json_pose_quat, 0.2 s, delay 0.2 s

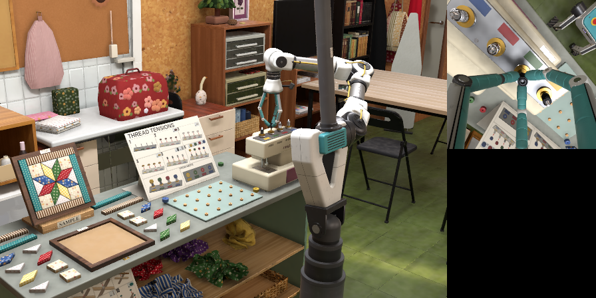R 499 -293 1037, 0 0 -100, -27 96 0, 10, tips 0 -10 199, 11 7 199, -10 6 199. Base. Camera -963 1561 1717, 65 -69 -32, -72 -69 1
{"arm": {"position": [0.499, -0.293, 1.037], "rotation": [0.000, 0.136, -0.991, 0.000], "gripper": 0.010, "thumb": [0.000, -0.010, 0.199], "index": [0.011, 0.007, 0.199], "middle": [-0.010, 0.006, 0.199]}, "base": [0.000, 0.000, 0.000]}

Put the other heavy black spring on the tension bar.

{"arm": {"position": [0.499, -0.293, 1.035], "gripper": 0.000, "thumb": [0.001, -0.002, 0.196], "index": [-0.005, -0.002, 0.193], "middle": [0.002, 0.000, 0.195]}}
